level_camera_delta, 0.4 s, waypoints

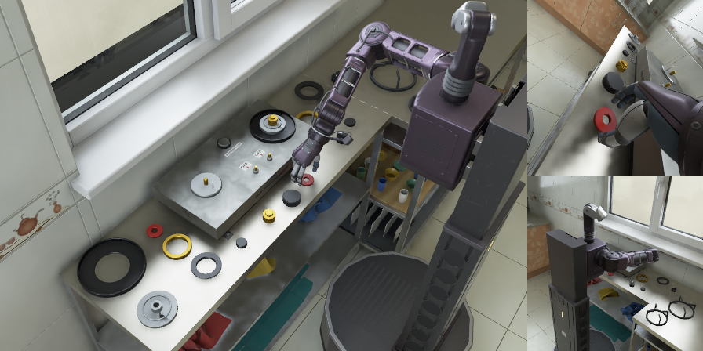R 129 1215 1107, 0 100 0, -74 0 -67, 55, tips 12 5 104, 20 73 105, 5 73 105, -8 34 56, -18 33 50. Base. Camera 1232, 0 74 67, 100 0 0

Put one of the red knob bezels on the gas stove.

R500515501501500501501t500500500i500501500m500501500r500500500l501500499
